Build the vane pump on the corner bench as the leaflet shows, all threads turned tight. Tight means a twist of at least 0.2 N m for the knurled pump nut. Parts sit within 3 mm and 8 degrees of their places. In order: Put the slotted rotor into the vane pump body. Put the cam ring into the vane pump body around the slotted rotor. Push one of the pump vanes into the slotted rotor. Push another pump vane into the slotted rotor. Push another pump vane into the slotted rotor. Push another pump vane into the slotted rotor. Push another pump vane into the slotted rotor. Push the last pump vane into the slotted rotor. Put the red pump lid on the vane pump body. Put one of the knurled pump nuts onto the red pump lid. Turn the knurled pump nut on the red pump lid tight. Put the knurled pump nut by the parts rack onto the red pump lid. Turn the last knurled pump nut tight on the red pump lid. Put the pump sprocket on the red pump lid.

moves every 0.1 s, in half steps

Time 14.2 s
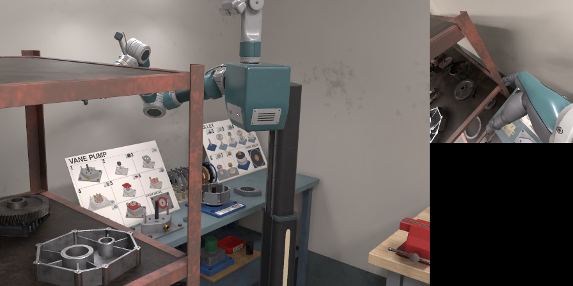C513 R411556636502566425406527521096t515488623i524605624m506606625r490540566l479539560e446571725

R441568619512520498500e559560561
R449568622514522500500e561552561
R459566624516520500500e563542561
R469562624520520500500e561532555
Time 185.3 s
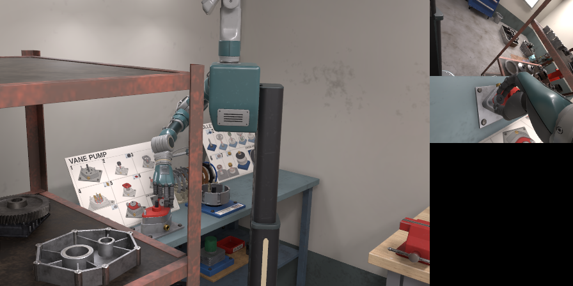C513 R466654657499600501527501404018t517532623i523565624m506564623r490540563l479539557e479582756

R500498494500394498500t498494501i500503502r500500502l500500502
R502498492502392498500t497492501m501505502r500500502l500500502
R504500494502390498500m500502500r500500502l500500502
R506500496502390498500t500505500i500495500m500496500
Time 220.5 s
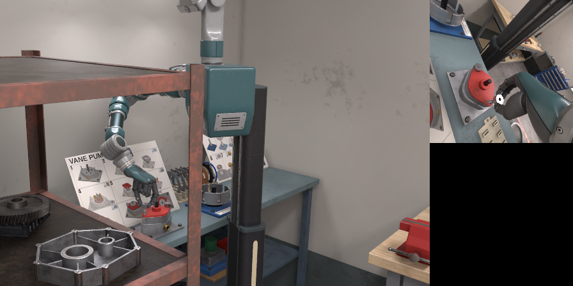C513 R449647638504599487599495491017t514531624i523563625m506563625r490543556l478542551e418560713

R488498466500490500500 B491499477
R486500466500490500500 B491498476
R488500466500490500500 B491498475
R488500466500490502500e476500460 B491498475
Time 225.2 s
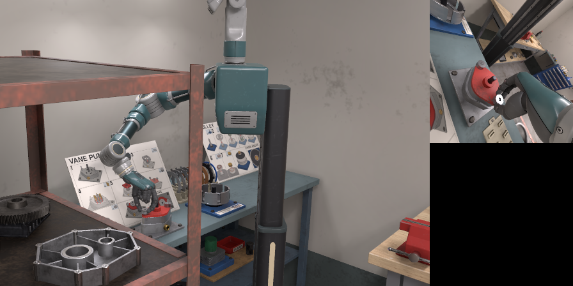C513 R449652637505599489599494490020t515529624i524564625m506564625r490543556l478542551e443570710

Rt500499500
Rt500498500i499502500m500502500
Rt500498500i499502500m500502500
R502500496506500502500t500494500i500506500m500506500r500499502l500499501
R504500496512500506500t500494500i500507500m500507500r500497503
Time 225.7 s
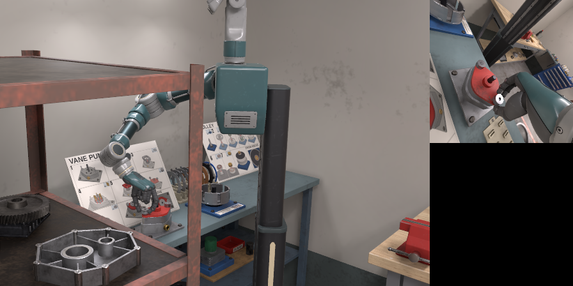C513 R448653636504600492599495490028t514525624i523568625m506568625r490542557l478542551e443570709

R504500494516500508500i501505500m500505500r500498506l501498505
R504500494514500508500i501501500r500499504l501499503
R504498496508500506500r500500503l501499506
Rr500500502
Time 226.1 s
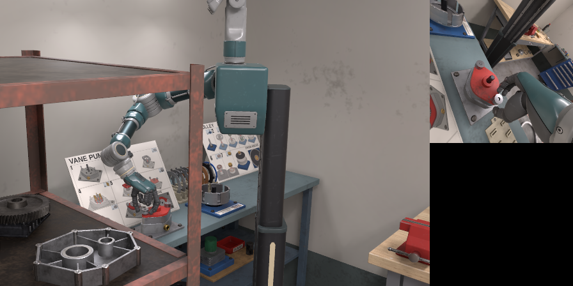C513 R449653636500600500599500490034t514522624i524571625m506571625r490540562l479540555e441568706

R502500500r500500502l500499504
Rr500500502l500500502
Rr500500502
Rr500500502
R502500498502490500500r500500502
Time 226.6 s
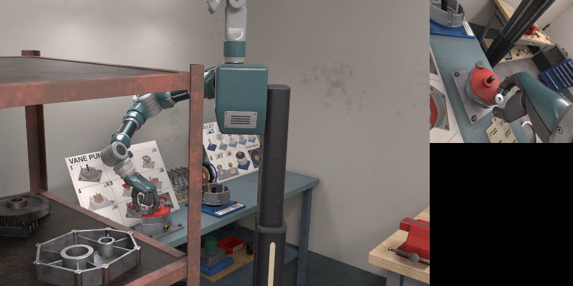C513 R449653636499600500599501490034t514522624i524571625m506571625r490540565l478540559e441568706

R502500498502474500500e490492472
R502498498500454500500
R504498496500434500500
R504500498502428500500
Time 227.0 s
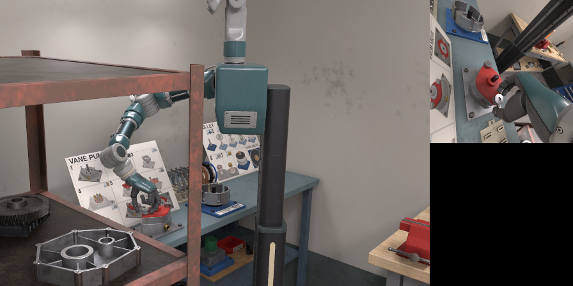C513 R449653636500600499598501520034t514522624i524571625m506571625r490540566l478540559e439567698

R504500498502440500500l500499500e490490450
R502498498502462500500
hold
hold
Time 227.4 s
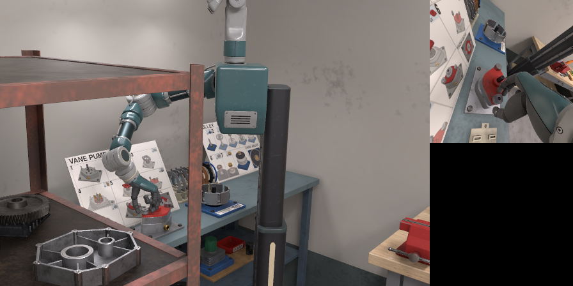C513 R449653636500600500587500549034t514522624i524571625m506571625r490540566l478539559e437565691

R502500500500500500500
hold
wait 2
R504500498t501505500i500495500m500495500
hold
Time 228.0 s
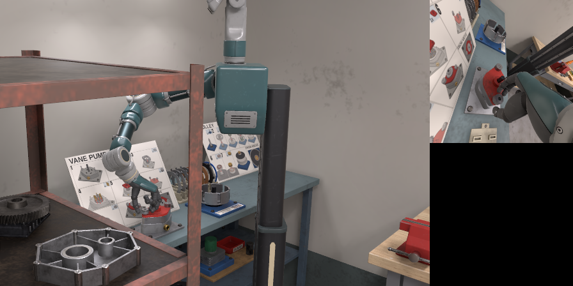C513 R449653636500600500587500549032t515523624i524570625m506570625r490540566l478539559e437565691

Rt500505500i500495500m500495500
Rt500505500i500495500m500495500
Rt500504500i500495500m500495500
Rt500504500i500495500m500495500
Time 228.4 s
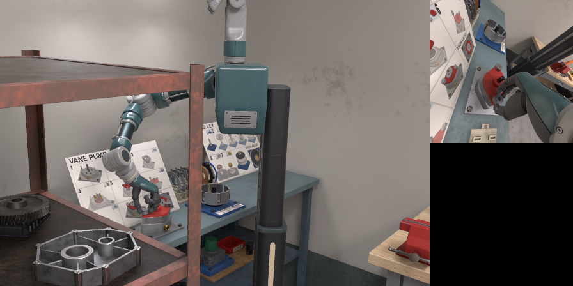C513 R449653636500600500587500549021t515528625i524565626m506564625r490540566l478539559e437565691

R502502498t500499500i499500500m500495500
R502502498500508500500t500502499i499498499m500499499
R500502498500544500500t501510497i499494498m500497498r500500499
R500502498498584500500t502518495i499490497m500494497r500500497l501501497e513510564
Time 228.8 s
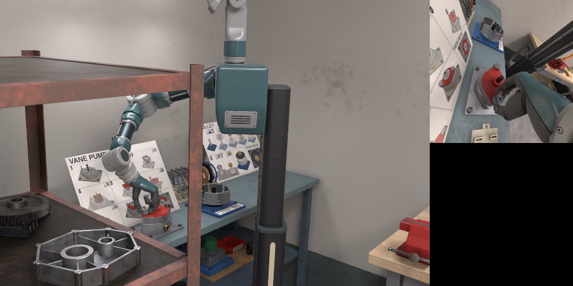C513 R449653636500600500593500538018t515529624i524564626m506561625r490540566l478539559e438566694

R500500500498604500500
R500500500498608500500t503517495i498489497m500493497r500500497
R502500500500610500500t504518494i497488496r500500497l501501498e535506596
R502500500500610500500t505520493i497487496m500491496l500500498
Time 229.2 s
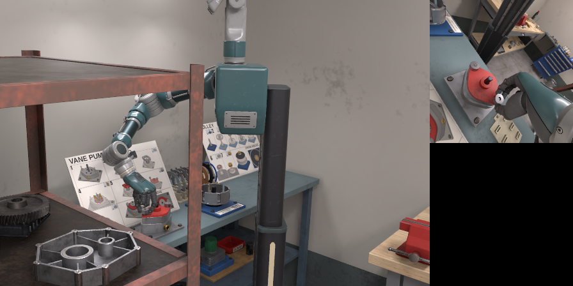C513 R448653636500600500593500463016t513531624i524563626m506560625r490540562l479540556e443568712

R502500500498610500500r500500497l500500498e541494588
R502500500498608502500r500500497l500500498
R504500500498594502500t506520493l500501498
R504500500498580500500r500501497l500501498
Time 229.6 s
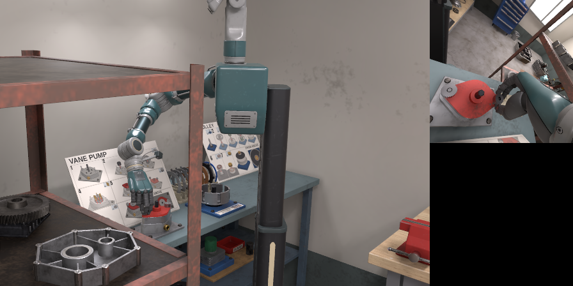C513 R448653636499600500543501410016t513531624i524563626m506560625r490540559l479540553e451566727

R506500498498574498500e536514544
R510500498500572498500e564560549
R512500498500572500500t505521493m499492497r499501499l500501499e588592547
R512502498500576502500e590592533
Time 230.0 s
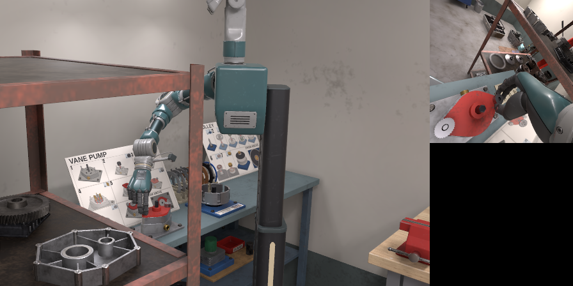C513 R448653636500600500492500400016t513531624i524562626m506560625r490541557l478541552e463576736

R512502498500588502500
R510502496500598500500t508521493r500502499
R510502496500604500500
R510504496500608500500
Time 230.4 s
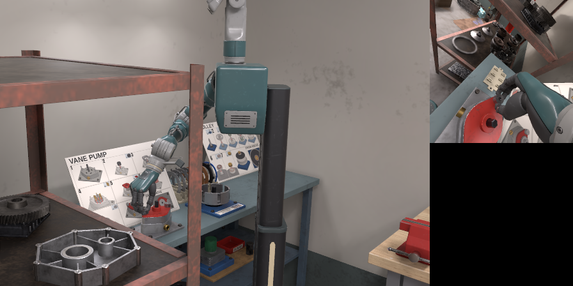C513 R448653637500600500431500428015t513531624i524563626m505560625r490543556l478542551e480595736

R510504494500610502500e555594431
R508504494500610502500e545588412
R508502492500610500500e543582398
R506502492500610500500e541574386
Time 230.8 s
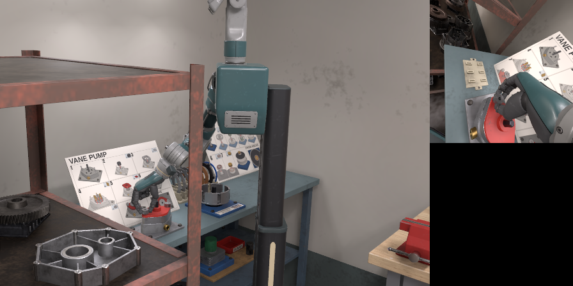C513 R448653637500600499400500499015t514531624i524563626m505560625r490543556l478542551e490613720

R506502492500608500500e537564378
R504502490500604502500e557558367
R502500488500586502500e597552361
R504500490500564500500t506515495i498490496m500494497e607536371
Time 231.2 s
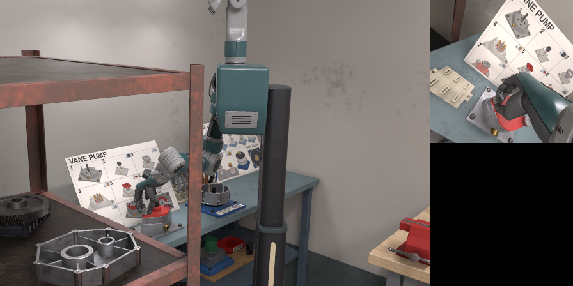C513 R449653637499600499424500565015t513531624i524563626m505560625r490543556l478542551e503625694

R504502492500536500500t503505499i499496499m500497499e569516417
Rt500499500i500499500m500500499
Rt500498500i500499500m500501500
Rt500497500i500501500
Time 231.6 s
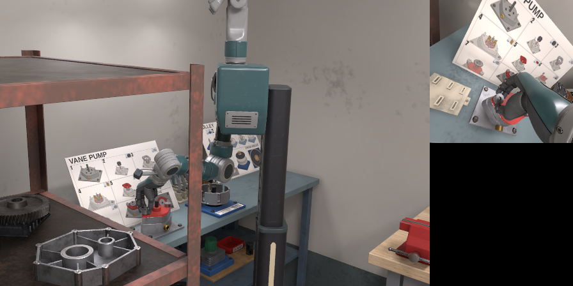C513 R449653637499600500436500577018t513531624i524565626m505562625r490543556l478542551e511627683

Rt501497500i500502499m500501500
Rt501494500i500505499m500506500r500499501l500499501
Ri500506499m501508499r500499502l500500503
Ri500504500m501508500r500498506l501498505
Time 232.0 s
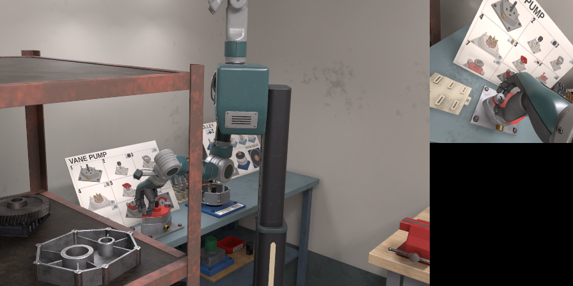C513 R449653636499600500435500576029t514525624i524570625m505568625r490542557l478541552e511627683

Rt501498500i500501500m501504500r500499504l500499503
Rm501500500r500499507l501498505
Rt501499501m500499500r500499505
hold
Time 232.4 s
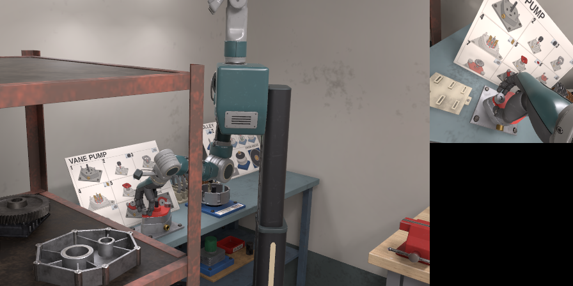C513 R449653636500600500435500576033t515523624i524571625m506571625r490540564l479539558e511627683

Rl500500501
Rr500500501l500500501
hold
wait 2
R502500500502480500500
